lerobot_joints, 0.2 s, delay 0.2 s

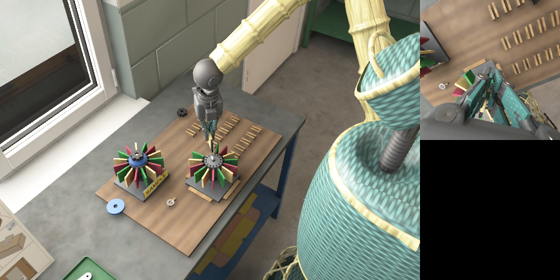R joints 148 18 42 120 -43 -53 103, 571 -14 172, 0 0 -100, -66 -75 0, 6. Torso joints 447. Camera 59 681 1046, 40 -56 -73, -81 -59 0
{"j1.pos": 148.4, "j2.pos": 17.5, "j3.pos": 42.1, "j4.pos": 120.4, "j5.pos": -42.6, "j6.pos": -53.1, "j7.pos": 103.0, "grip.pos": 5, "t1.pos": 447.0}

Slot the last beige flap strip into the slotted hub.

{"j1.pos": 148.3, "j2.pos": 17.5, "j3.pos": 41.6, "j4.pos": 120.8, "j5.pos": -43.1, "j6.pos": -52.0, "j7.pos": 103.0, "grip.pos": 0, "t1.pos": 447.1}
